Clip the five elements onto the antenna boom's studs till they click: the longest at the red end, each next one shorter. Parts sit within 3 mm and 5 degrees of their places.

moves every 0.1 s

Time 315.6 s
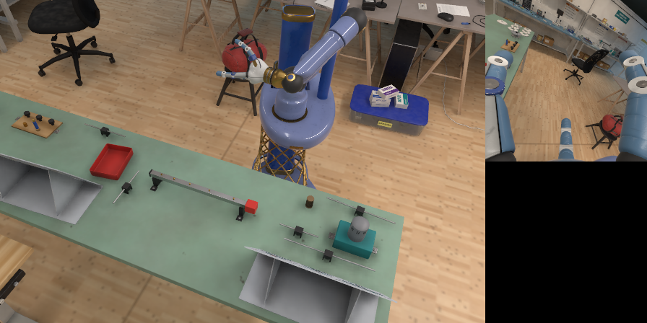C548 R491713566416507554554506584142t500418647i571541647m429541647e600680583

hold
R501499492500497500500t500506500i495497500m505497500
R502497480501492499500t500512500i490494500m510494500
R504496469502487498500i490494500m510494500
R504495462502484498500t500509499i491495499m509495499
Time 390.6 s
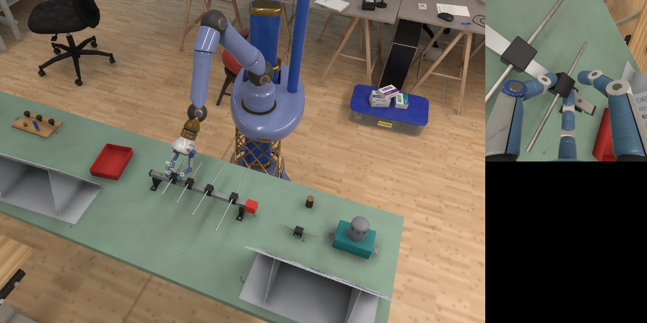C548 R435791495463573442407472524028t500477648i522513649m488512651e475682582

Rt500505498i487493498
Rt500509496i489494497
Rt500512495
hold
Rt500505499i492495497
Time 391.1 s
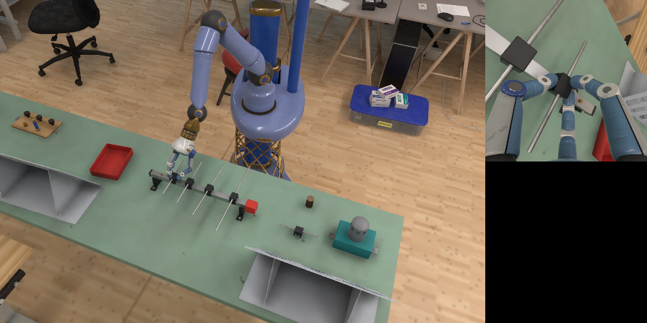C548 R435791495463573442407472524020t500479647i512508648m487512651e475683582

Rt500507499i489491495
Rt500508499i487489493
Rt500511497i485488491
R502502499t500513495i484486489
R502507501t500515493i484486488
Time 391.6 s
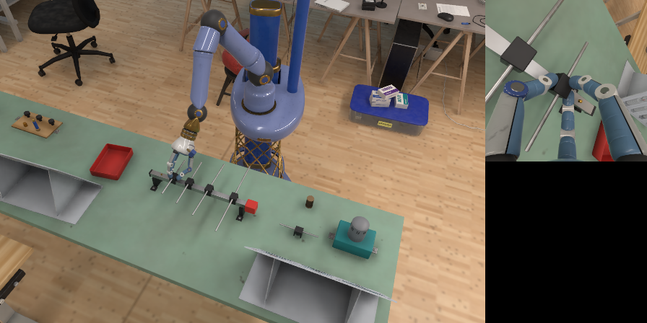C548 R435791495463573442407472524019t500479648i511507648m486512651e475683582

R502512503
R502516504t500502498i496497497e485510502
R502518504i493495495e485511501
R502517503t500502498i488491493
R502514502t500504499i483489492
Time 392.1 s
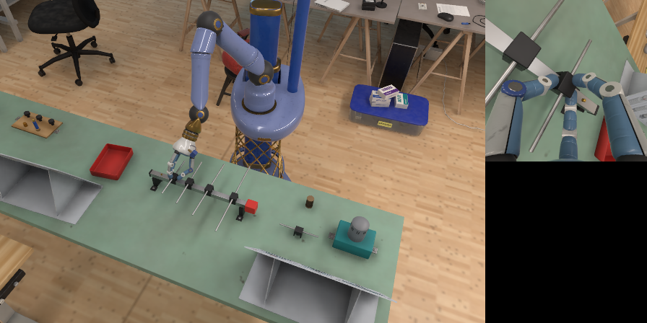C548 R436793495462571440408471525021t500480646i516509648m491515650e470685584

R501506499t500504500
R500497497t500505500
R500491496
R501487497t500504499m507488496
R502488499t500507497m512489494
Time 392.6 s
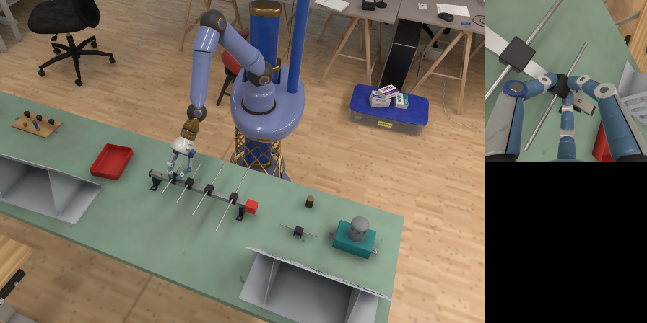C548 R435790495463573442407472524015t500478648i505501644m485512651e475682583

Rt500509495i493495495m510489494
Rt500512494i497498498
Rt500513493
Rt500509496m508491496
Rt500499501m503497499
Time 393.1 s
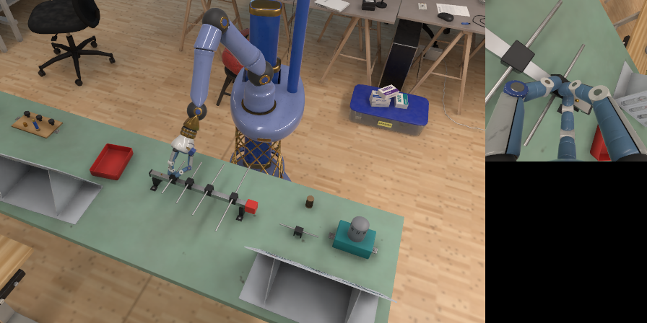C548 R435788495463573442407472524010t500484644i498498640m484513652e476681583

Rt500495503i501500501m501500500
R501498500t500494502i502501500m500500499
Rt500493501i503501500m499500499
R501498500t500495500i504502500m498500499
R502496499t500494500i509505502m496501498
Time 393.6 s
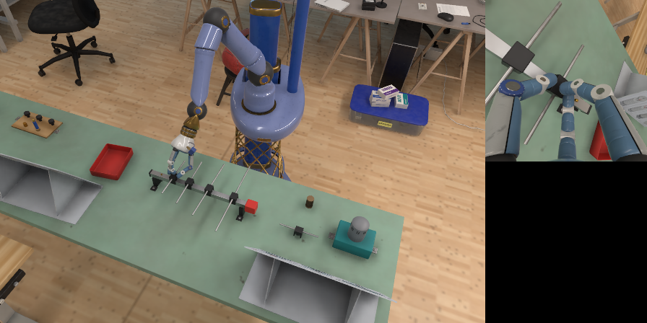C548 R435787495463573442407472524016t500477646i501499640m482514651e477681583

R507488497t500490500i518511505m489503495
R513481494500499500500t500485500i523515506m484505494
R522480491500496500500t500486500i522514505m486504496
R529483488500491500500t500493500i515510502m493502499
R532487486500486501500t500499500i509505501m499500501
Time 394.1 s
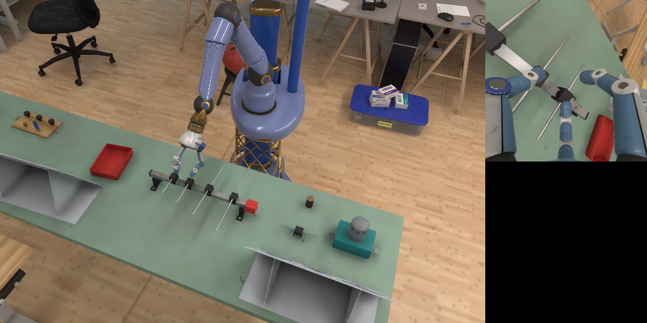C548 R446778490468573439405472515056t500461647i527515646m467518646e487675583

R533490485500482501500t500503500i504503500m502499501
R533492485500481501500t500504500
R533494485500481501500
R533496484500481501500
R533497484499481500500
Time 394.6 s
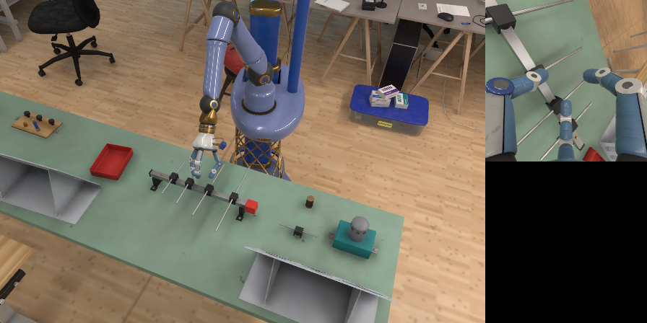C548 R465775481489572432406469482054t500465647i530517646m469517647e485676585

R533498484499481500500
R533498485499480500500
R534499484500480500500
R533500484500481500500
R534500484499481501500
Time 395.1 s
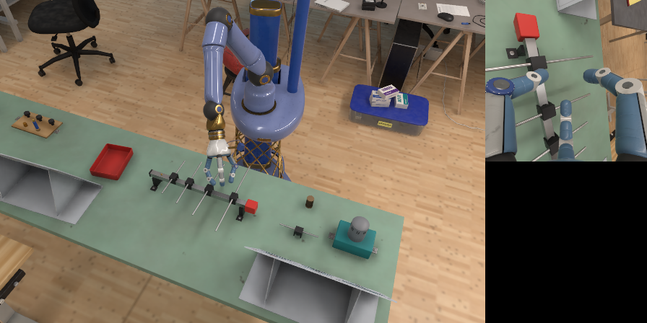C548 R484775472514572432419469450054t500465647i530517646m469517647e479680581

R533500484499481501500
R533500484500481500500
R534500484500481500500
R534501484499481500500
R534502484499481500500
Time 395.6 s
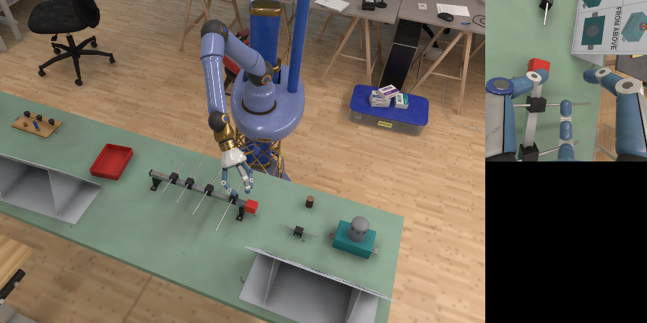C548 R503776464536572441442467425054t500465647i530517646m469517647e475686572

R533502484499481501500
R533502484499481501500
R533504484500481500500
R533506483500482500500
R532509483499482500500
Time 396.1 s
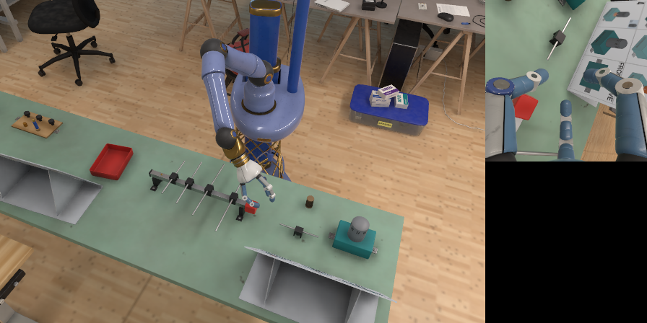C548 R522779455553573457472467410054t500465647i530518646m469517647e475696557

R531511484499482500500
R528515486499482501500
R526519487499483501500
R523521489499488500500
R520522490500494500500
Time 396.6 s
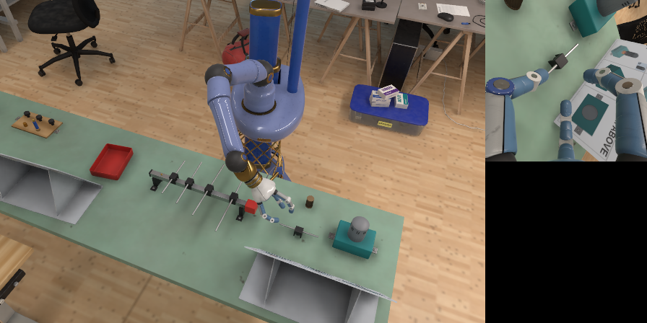C548 R536789448563573473499466406054t500465647i530518646m469517647e479711541

R516521492
R513518494
R507511497499500500500
hold
hold
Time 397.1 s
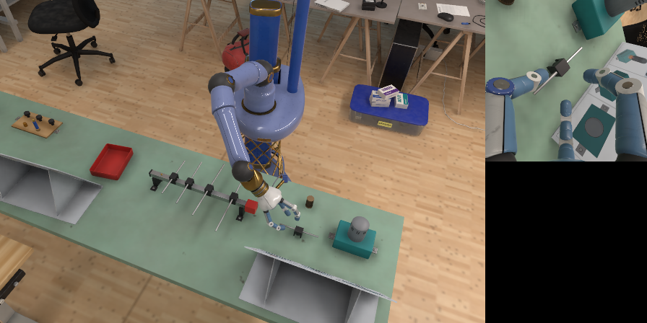C548 R541796446563573474501466406054t500465647i530518646m469517647e482717536

hold
R508507497
R517514494500499500500
R520519493
R518521494500499500500
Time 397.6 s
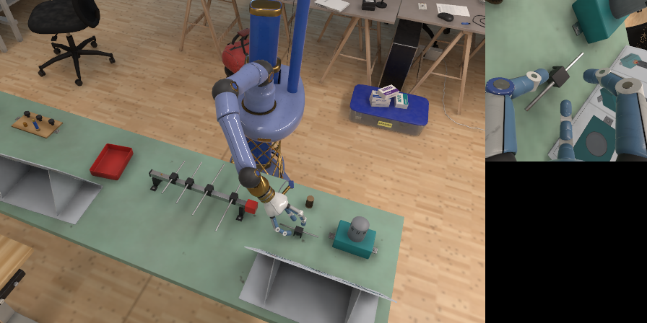C548 R548802444563573475502466406054t500465647i530518646m469517647e485721532

R514519495
R510515496
R505508499
R501502500
hold
hold
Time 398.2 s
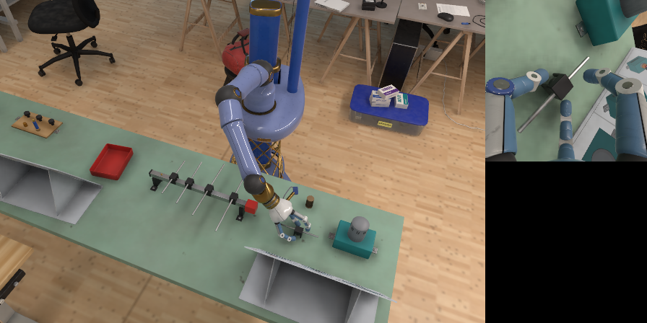C548 R551807443563573475503466406054t500465647i530518646m469517647e488726529

Rt500516500i500499500m510495502
Rm509495502
Rm509495502
Rm510494501
Rm511493499
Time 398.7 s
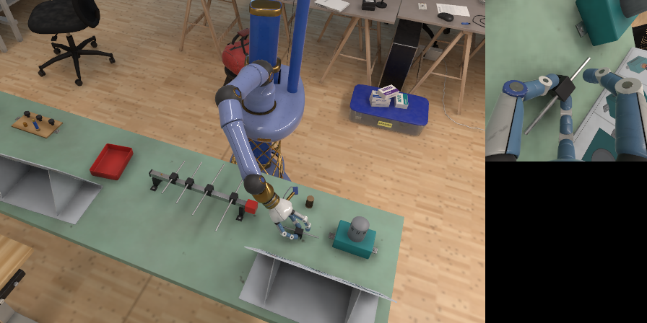C548 R551807443563573475503466406036t500480647i530517646m479512650e488725529

Rt500502500m511493499
Rt500503499m513492497
Rt500506498m512491496
Rt500508497m511491496
Rt500510496
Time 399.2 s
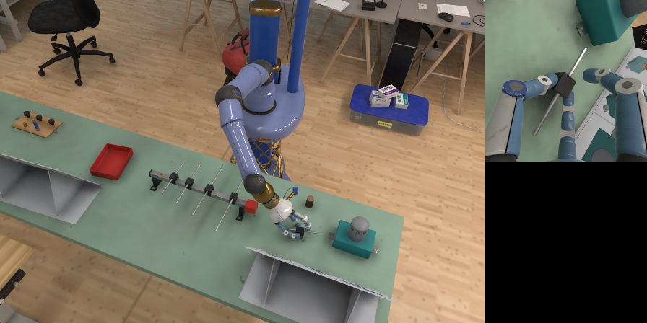C548 R551807443563573475503466406033t500478648i530517646m486512651e488725529

Rt500513495
hold
R500498500
R499488501
R497477503
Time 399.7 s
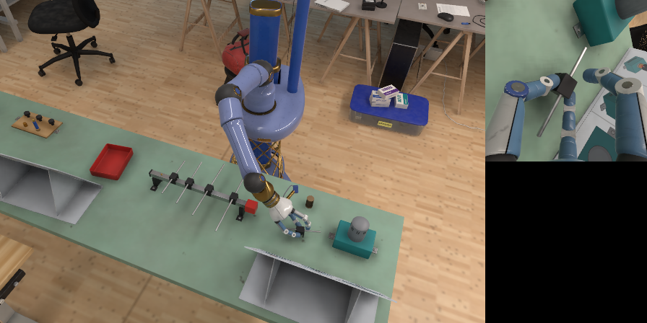C548 R551804443563573475502466406032t500482647i530517646m486515651e488724530

R492466506500502500500
R487460508500505500500
R482460513501510499500
R477463516502515499500
R472469519501518499500
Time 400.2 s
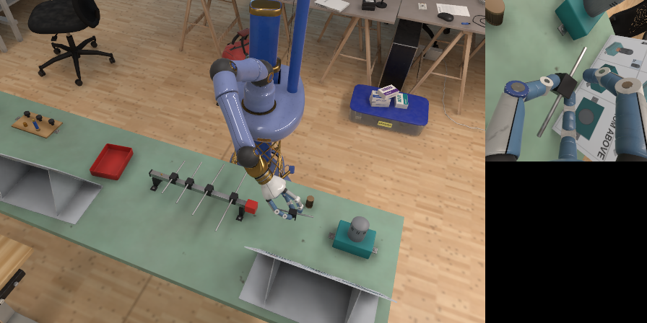C548 R541783449558573464484466407032t500482647i530517646m486515651e484706541

R469474521501518499500
R466479523501518499500
R463483524502518499500
R462487524502518499500
R462490524501518499500
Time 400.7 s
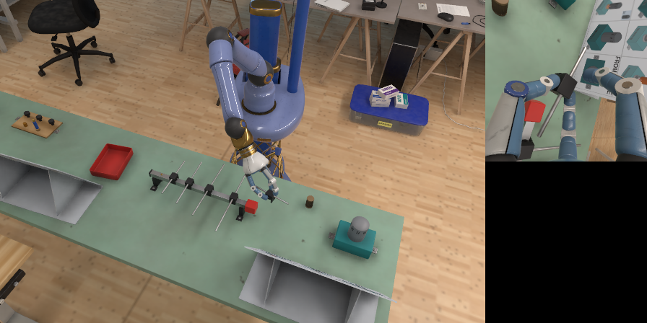C548 R521773461544572446452468418032t500482647i530517646m486515651e481688563

R461493524501518499500
R461496524501518499500
R460497524501518499500
R460498524502518499500
R460500525502518499500
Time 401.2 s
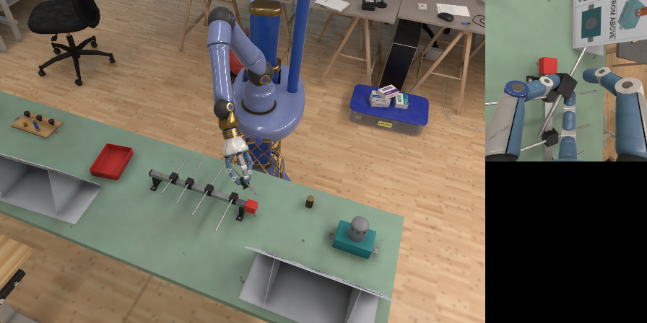C548 R499770474525572435426471439032t500482647i530517646m486515651e481679581

R461501524501518499500
R460501524501518499500
R460501524501518499500
R461501524501519499500
R461500524501519499500
